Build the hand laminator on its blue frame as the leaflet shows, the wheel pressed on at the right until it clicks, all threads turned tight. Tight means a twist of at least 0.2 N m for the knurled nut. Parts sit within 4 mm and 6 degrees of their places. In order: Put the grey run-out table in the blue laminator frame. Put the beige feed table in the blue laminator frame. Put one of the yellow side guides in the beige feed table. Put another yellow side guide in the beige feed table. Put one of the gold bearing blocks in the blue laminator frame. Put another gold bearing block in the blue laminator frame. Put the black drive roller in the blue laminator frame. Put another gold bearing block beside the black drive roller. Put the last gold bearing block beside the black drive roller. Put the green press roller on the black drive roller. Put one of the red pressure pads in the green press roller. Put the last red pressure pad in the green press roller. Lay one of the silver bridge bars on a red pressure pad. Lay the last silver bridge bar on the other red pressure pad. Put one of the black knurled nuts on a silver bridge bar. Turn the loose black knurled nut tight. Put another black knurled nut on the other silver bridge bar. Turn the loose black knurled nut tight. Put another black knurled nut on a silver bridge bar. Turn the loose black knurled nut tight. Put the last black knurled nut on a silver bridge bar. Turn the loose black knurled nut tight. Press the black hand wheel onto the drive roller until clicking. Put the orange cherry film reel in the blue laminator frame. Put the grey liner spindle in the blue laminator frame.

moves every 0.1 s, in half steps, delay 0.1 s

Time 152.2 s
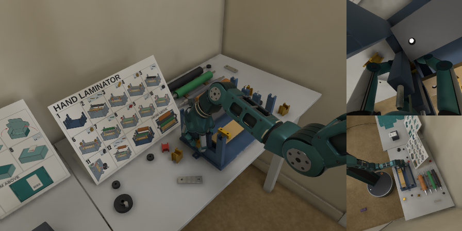C541 R513659396502600501595499468037t500480653i535520653m482510652e566600336

R500448500
R500432500
R500428500
R500426500
R501428496
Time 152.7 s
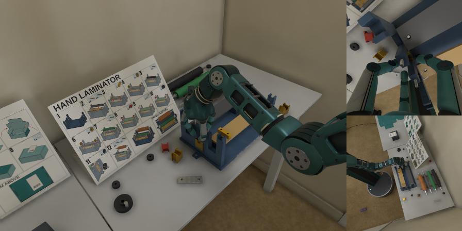C541 R513642396501600501595499468037t500480653i535520652m482510652e565599337

R508432474502496498500
R518440449503492495500
R528458423503490495500
R535474412502490498500
R533480424502492498500
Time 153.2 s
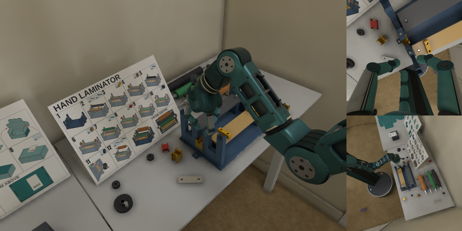C541 R518628382503600504597498474037t500480653i535520652m482510652e569603329

R524480446499496496500
R512488472
R503498491
hold
hold
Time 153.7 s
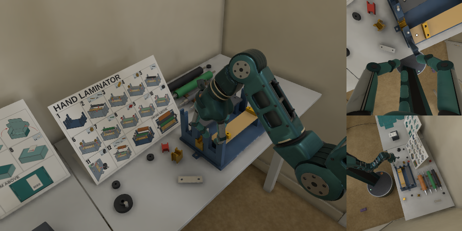C541 R522625374504600504597497476037t500480653i535520652m482510652e570605326

hold
B506500505
B515500514
B526501525
R499504506500500500500 B537501535
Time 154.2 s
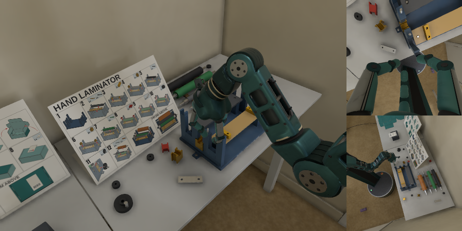C541 R519625376504600505598497480037t500480653i535520652m482510652e569605331

B546502543
R499502504 B554502550
B560503555
R498500500500498500500 B564503559
B567504562
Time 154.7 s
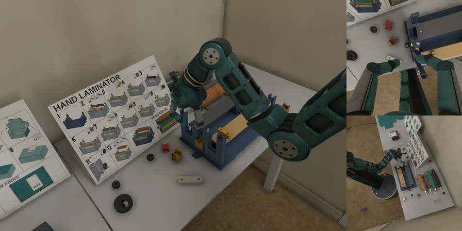C541 R502625392503600506600497499037t500480653i535520652m482510652e560605356

B568504563
B566504561
B563504558
B558503553
B551503546
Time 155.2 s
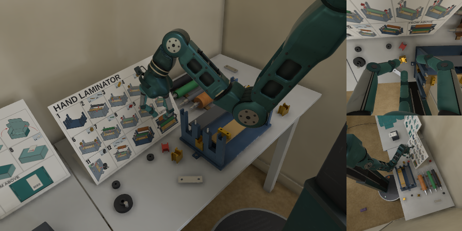C541 R478625405502600506597497522037t500480653i535520652m482510652e544605382

B543502539
B534502530
R502498498 B524501521
B513501510
R504498497
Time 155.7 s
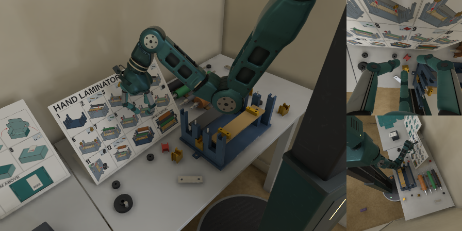C541 R466625409501600506595497532037t500480653i535520652m482510652e534605394

hold
R504498497500502500500
hold
R498502502500500500500
hold
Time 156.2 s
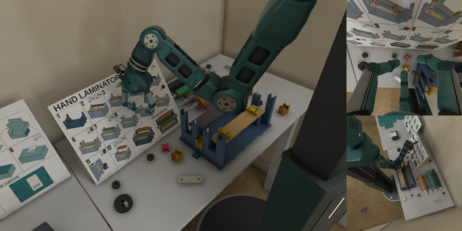C541 R467625409501600506595497531037t500480653i535520652m482510652e534605394

R500500500
hold
hold
hold
R519522489498498500500t500490500i491495500m492505500 B500500500
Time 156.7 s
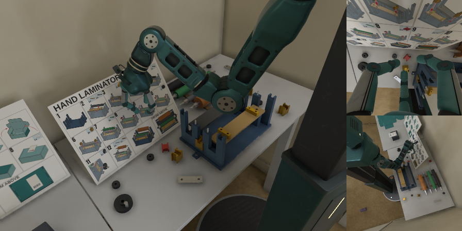C541 R467625409501600506595497532037t500480653i535520652m482510652e534605394

R539548476496494501500
R557570463496492499500
R568580455496492501500
R573586452494492501500
R570584457494492501500
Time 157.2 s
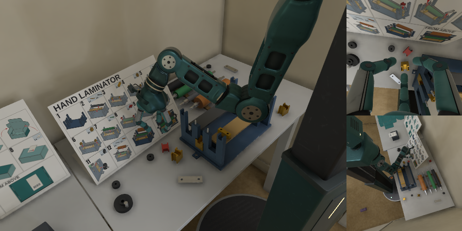C541 R482643399501600502593498538043t500470653i526515652m474515652e556610386

R552574468496492501500
R533558479
R515534492498498500500
hold
R500500500
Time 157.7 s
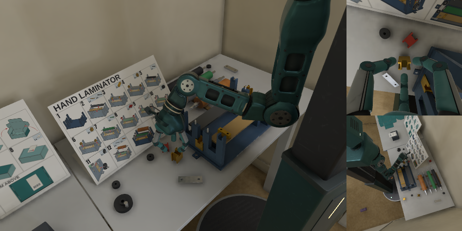C541 R490656394500600500591500541043t500470653i526515652m474515652e568610382

hold
Rt500510500i491495500m491505500
hold
Rm492505500
Ri496498500
hold
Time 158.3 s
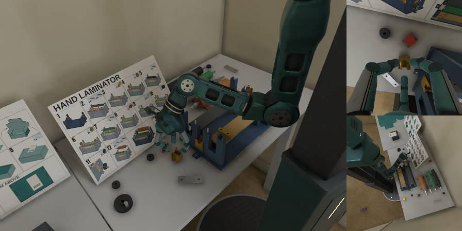C541 R490656394500600500591500541037t500480653i518511652m466520652e568610382

hold
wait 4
R500520502
R500540502500502500500
R500548500
R500542500
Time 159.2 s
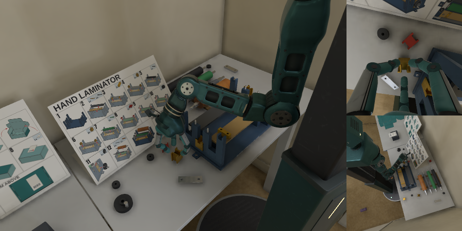C541 R490661394501600500591499541037t500480653i517510652m465520652e569610382

R500526500
hold
hold
hold
Rt500504500i497498500m513493500
hold
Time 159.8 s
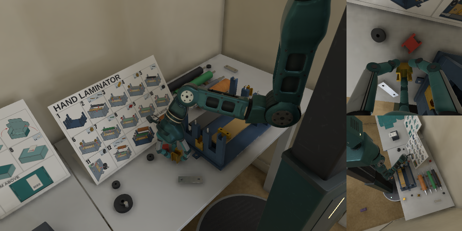C541 R490666394500600500591500541035t500481653i517510652m467519652e569610382

Ri497498500
Rm510494499
Rt500502500i497498500m514492498
Rt500503499i496498499m515491496
Ri495497499m517490495
Rt500504497i494496497m520489491
Rt500505497i493496497
Ri492495495
hold
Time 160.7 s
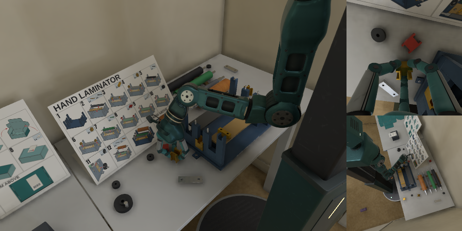C541 R490666394501600500591499541025t500483652i515508653m475514654e569610382

hold
R498472502498502500500
R497438505496508499500
R499406508493516495500
R508390513491524493500
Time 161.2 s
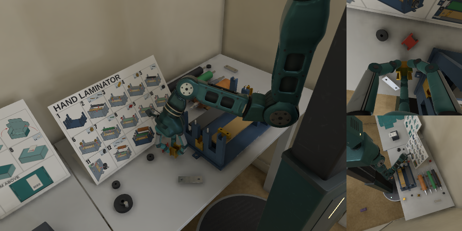C541 R490654395502600497594499535025t500483652i514508653m475515654e567610383

R522388521489530492500
R533396529486536490500
R549410541484542490500
R563426555483546493500
R577452565483548495500
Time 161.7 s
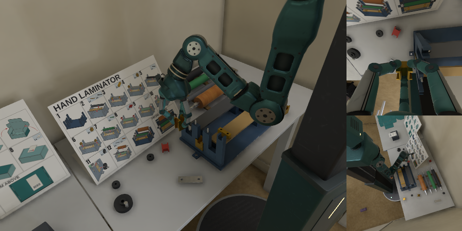C541 R500628403504598482600496501025t500483652i514508653m475514654e560610385

R588476571485550494500
R597494574487552496500
R599504574491554497500
R602508571494556499500
R604506569498556498500
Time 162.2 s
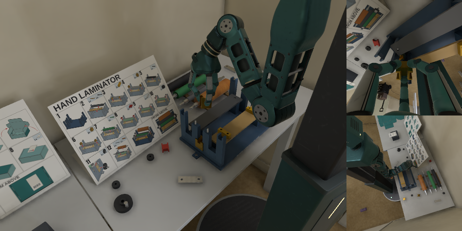C541 R525626422493596472589493454025t500483652i514508653m475514654e563610382

R605506564502558498500
R609504560506558499500
R610502556508560499500
R610500554510562498500
R609498552514562500500
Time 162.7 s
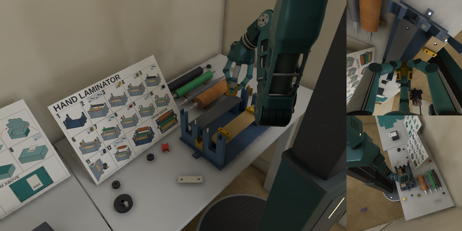C541 R554627438479596484552497414025t500483652i514508653m475514654e562610381

R605500548514560500500
R578514534512546498500
R548528519508528499500
R521522507
R507508503502504498500
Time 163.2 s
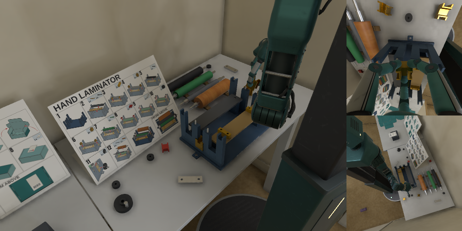C541 R571631446475597501519506402025t500484652i514508653m475514654e560610380

hold
hold
R502504500498498502500
R502508500497498505500
R502510500499500504500
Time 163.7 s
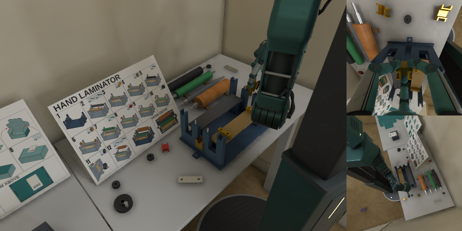C541 R571632446475597500520505402025t500484652i514508653m475515654e560610380

R500510500
R500510500
R500508500
R500504498
R497502496
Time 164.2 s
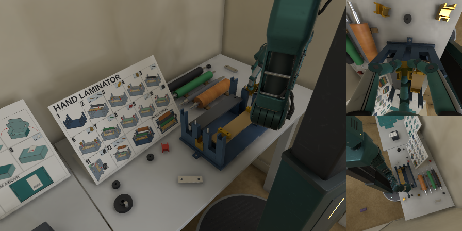C541 R571634446474596500519505402025t500484652i514508653m475514654e560610379

R499500496
R501500496
R500504498501500496500
R498506500501500494500
R500502498501500496500
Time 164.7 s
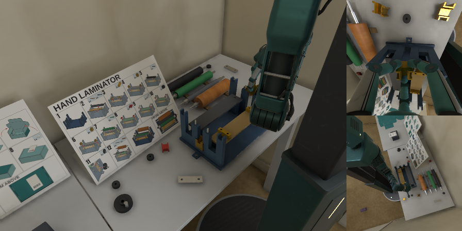C541 R571636446476597500519505402025t500484652i514508653m475515654e559610377

R500500498
hold
hold
R496502501496502485500
R490508504493502471500
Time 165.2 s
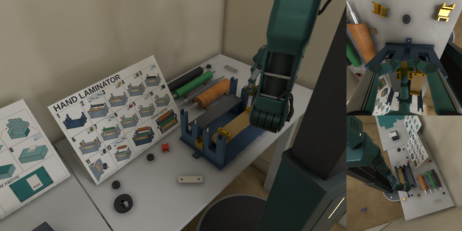C541 R571636446481598500519504402025t500484652i514508653m475515654e559610376

R488510502493502471500
R492512501497502478500
R496520501498500488500
R500528500
R500536500
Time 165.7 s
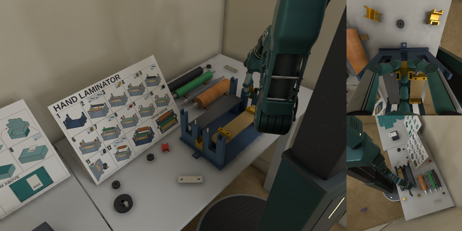C541 R570641446498600496518496402025t500484652i514508652m475515654e560610372

R500544500
R500552498
R500554500
R500552500
R500546500
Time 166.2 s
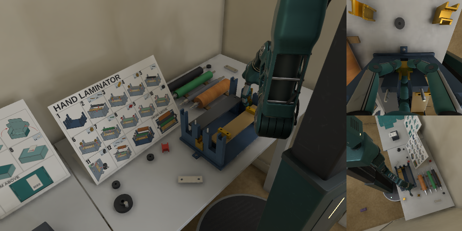C541 R570655446498600496518496402025t500484652i514508652m475515654e559609368

R500528500
hold
hold
Rt500497500i502501500m491505500
Rt500496500i504502500m486508500
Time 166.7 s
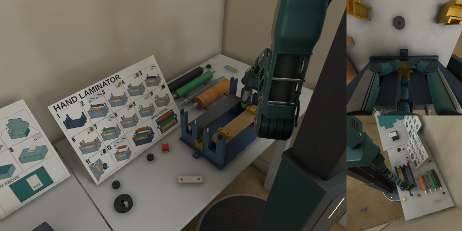C541 R570658446498600496518497402025t500483652i514508652m474515654e558609368

Rt500494500i505503500
R500502498t500497500i505503500m489506500
Rt500501500i501501500m499501500
Ri499499500m503498499
hold
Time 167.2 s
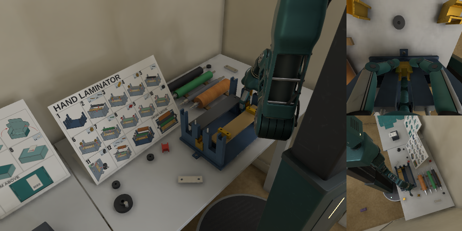C541 R570659446498600496518497402040t500480652i519511652m462522654e558609367

Ri498499500
hold
hold
R500472500t500489500i509505500m509495499
R500442500t500483500i514508500m504498499
R500426500t500479500i518510500m498501499
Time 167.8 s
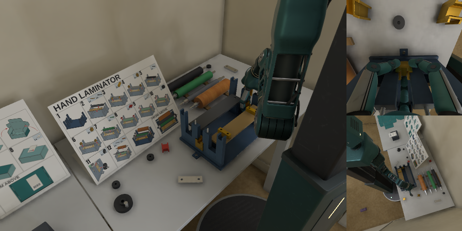C541 R570655446498600497519497402040t500476652i520512652m468518653e559609368

R500424502t500487500
R499420504i507504500
R494422513498498500500
R476438542498492502500
R455458572500486502500
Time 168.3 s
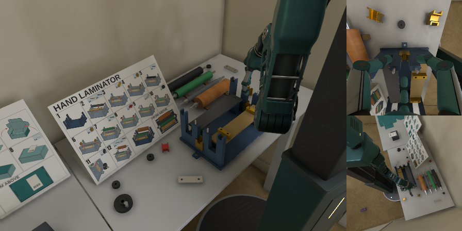C541 R569634448498600497519497402065t500459652i535520653m464521652e562610380

R437476587500482500500
R427490587500480500500
R419506580500478502500
R415518574500478502500
R410528573500478500500
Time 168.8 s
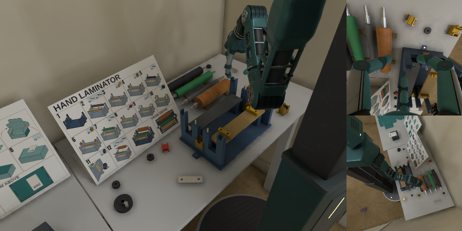C541 R550631470498600496537497407065t500459652i535520653m464521652e561608403

R408536573500480500500
R406540572502480502500
R406542572504480501500
R406544570504480501500
R405544568504480501500
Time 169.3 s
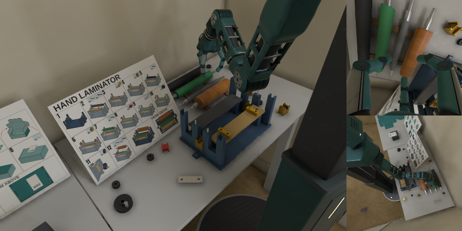C541 R525641490500600495554496416065t500459652i535520653m464521652e552602419

R407544567506480501500
R413542562508482501500
R433542547506486501500
R456540529506492501500
R480528513504496501500
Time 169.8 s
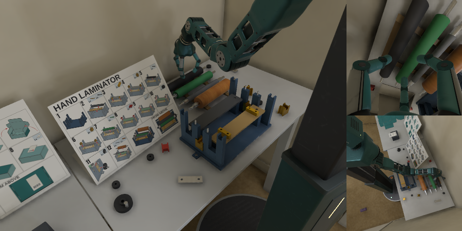C541 R504652505501600498567498425065t500459652i535520653m464521652e541591433

hold
hold
hold
hold
hold
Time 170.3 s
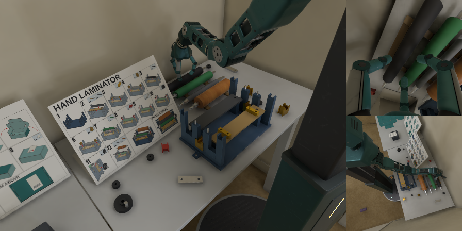C541 R502654506501600500567499426065t500459652i535520653m464521652e541591433

R501514504
R501528506502500502500
R501534506
R500536502500500500500
R500536500
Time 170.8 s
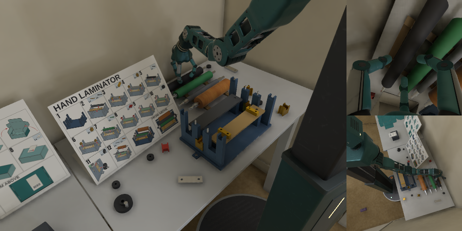C541 R502660508500600500567500426065t500459652i535520653m464521652e540590435

R500532500
R500518500
hold
hold
hold
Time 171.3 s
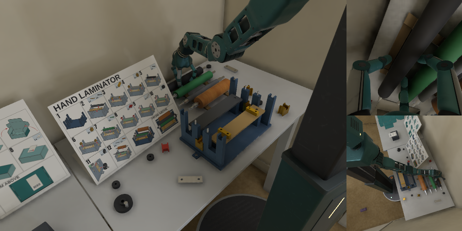C541 R502665507500600500567500426065t500459652i535520653m464521652e540589436

Rt500505500i495497500m505497500
Rt500511500i490494500m509495500
Rt500512500i490494500m510494500
Rt500505500i495497500m501500500
Rt500511495i484491493m515491494
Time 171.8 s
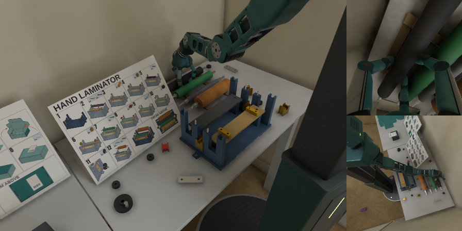C541 R502665507500600500567500426053t500466653i530518654m469518653e540589436

Rt500525488i469482482m530482483
Rt500534482i460477472m540477473
Rt500536482i466480477m533481479
Rt500541481i473484484m525485485
Rt500543481i485488492m513489494
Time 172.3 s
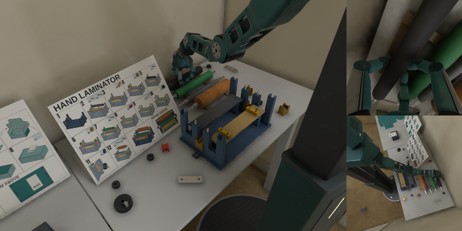C541 R503666507500600500567500426028t500460653i512507644m489507643e540589436

Rt500543480i487488493m510490495
Ri488487493m510489495
Ri488486492m510487493
Ri489484491m509486493
Ri489483490m509485492
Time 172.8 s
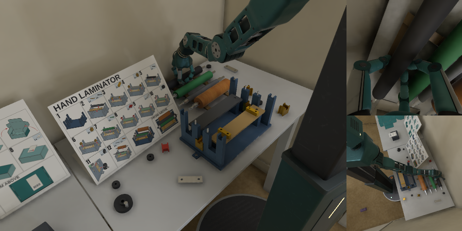C541 R502665507500600500567500426029t500459653i513507646m488507646e540589436

R498494500t500544479i490483490m508484492
R498488500i491482491m507484493
R500482500i492482491m506483493
R502476500500498500500i493481492m505483494
R508464497501488494500i493481491m504483494
R513448494502476488500t500544478i494480492m503483494
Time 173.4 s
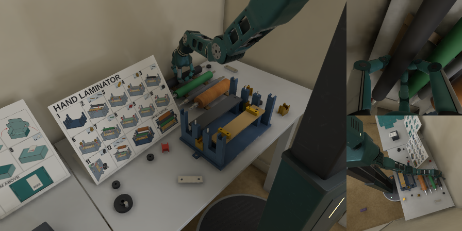C541 R502662507501600500568499427029t500459653i513507646m488507646e540590435

R523440490501460478500i495480492m502482495
R530440487499446468500i496479492m501482495
R534444486498436464500i496479493m500482496
R536450484498434462500i496479493m500482496
R538452484496436460500i496480493m500482496
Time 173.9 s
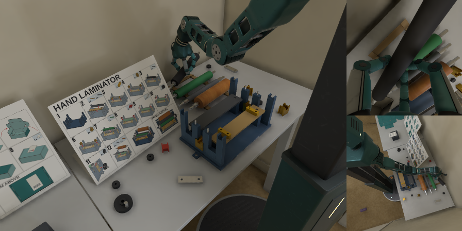C541 R511648504525597505591478464030t500460653i513508646m488507645e539590435

R540454482493436459500i496479493m500482496
R544452481488438459500i496480493m500482496
R548452480484440460500t500544477i496480493m500482496
R540454484485450468500i496480493m500482496
R530462485486462478500i496480493m500482496
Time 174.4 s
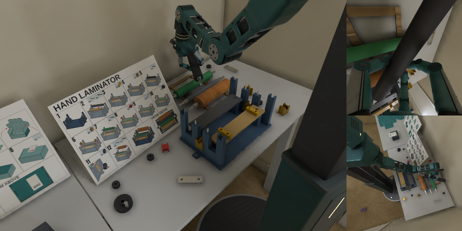C541 R523636500552584519581445520030t500460653i513508646m488507646e537589434

R517478491490480487500i496480493m500482496
Ri496480493m499482496
Ri497480493m499482496
R500496498i496480493m499482496
Ri496480494m499482497
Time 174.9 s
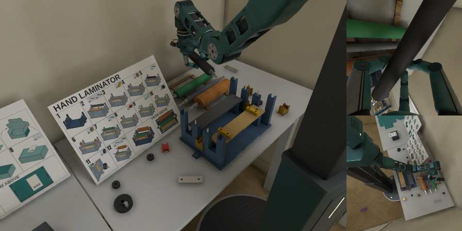C541 R526632499555581521574441533030t500460652i513508646m488507645e536589435

Ri496480494m499482497
R500486498i496480494m499482497e502492500
R500470498i496479493m500482497e502474500
R500454500i496479493m500482497e500460500
R500446498i496479493m500482497e500456500
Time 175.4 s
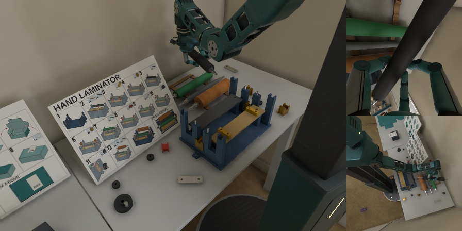C541 R526627499556580521574441533030t500460652i513508647m488507646e536584435

R500444498i496479493m500482496e500458500
R500452498500498502500i496479493m500482496e500460500
R500460500i496479493m500482496e502460500
R500470500i496479493m500482496e502460498
R500482498i496479493m500482496
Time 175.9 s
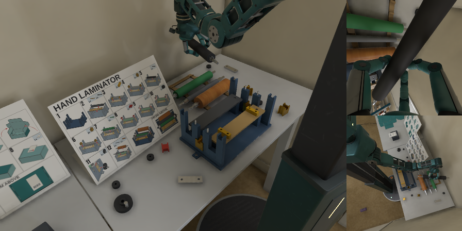C541 R526616499555581521574441533030t500460652i513508647m488507646e537573435

Ri496479493m500482496
Ri496479493m500482496
R498494500i496479493m500482496
Ri496479493m500482496
Ri496479493m499482496
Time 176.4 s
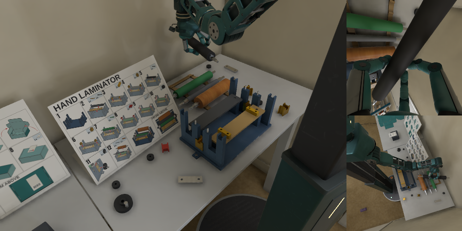C541 R526616499555581521574441534030t500460652i513508647m488507646e537572435

Ri496479493m499482496 B495500498
Ri496479493m499482496 B485500494
Ri496479493m499482497 B474500490
Ri496479493m499482497 B464500486
Ri496479493m499482497 B454501483
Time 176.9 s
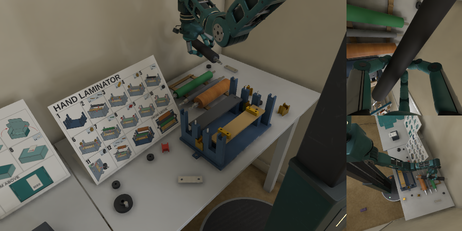C541 R533616492556581519574441532030t500460652i513508647m488507646e543572427

R505492491502500502500i496479493m500482496 B446501479
R503494495i496479493m500482496 B441501478
Ri496479493m500482496 B437501477
Ri496479493m500482497 B433502475
Ri496479493m500482497 B432502474
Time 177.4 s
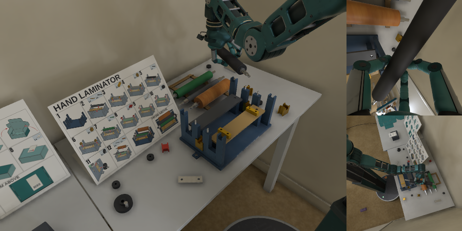C541 R558616465557581515577441525030t500460652i513508647m488507646e562572399

Ri496479493m500482497 B433502476
Ri496479493m500482496 B436501477
Ri496479493m500481496 B440501478
Ri496479493m500481496 B446501480
Ri496479493m500482496 B453501482
